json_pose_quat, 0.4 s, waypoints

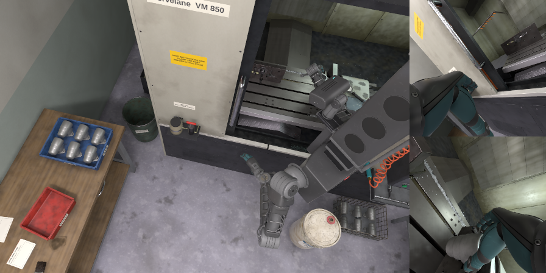R 563 -680 243, -41 -40 -82, 69 -72 0, 84, tips 15 -1 125, 21 97 126, 4 98 125, -12 99 122. L 317 135 152, 42 -3 -91, -90 8 -42, 96, tips 15 12 123, 21 -106 124, 4 -106 125, -13 -107 122. Base. Camera -39 793 1877, 35 -27 -90, -55 -84 4
{"right": {"position": [0.563, -0.680, 0.243], "rotation": [0.112, 0.886, 0.355, -0.277], "gripper": 0.084, "thumb": [0.015, -0.001, 0.125], "index": [0.021, 0.097, 0.126], "middle": [0.004, 0.098, 0.125], "ring": [-0.012, 0.099, 0.122]}, "left": {"position": [0.317, 0.135, 0.152], "rotation": [0.148, -0.659, 0.721, -0.156], "gripper": 0.096, "thumb": [0.015, 0.012, 0.123], "index": [0.021, -0.106, 0.124], "middle": [0.004, -0.106, 0.125], "ring": [-0.013, -0.107, 0.122]}, "base": [0.000, 0.000, 0.000]}

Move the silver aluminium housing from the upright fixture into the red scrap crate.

{"right": {"position": [0.544, -0.702, 0.206], "rotation": [0.114, 0.886, 0.356, -0.274], "gripper": 0.073, "thumb": [0.015, 0.001, 0.124], "index": [0.021, 0.093, 0.126], "middle": [0.004, 0.092, 0.125], "ring": [-0.012, 0.093, 0.122]}}
